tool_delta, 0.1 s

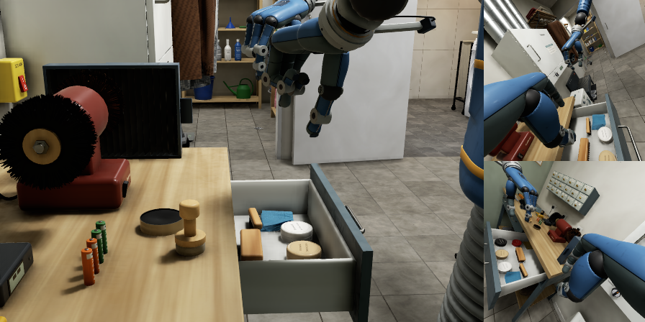R 70 184 1412, -19 97 -18, -71 -26 -66, 18, tips 26 44 198, 28 106 200, 11 70 119, -19 65 106. L 110 203 1010, -16 94 30, 44 34 -83, 51, tips 27 -22 198, 27 -128 200, 11 -70 119, -18 -64 107. Camera 1241, 0 29 96, 100 0 0

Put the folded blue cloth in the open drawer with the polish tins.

done
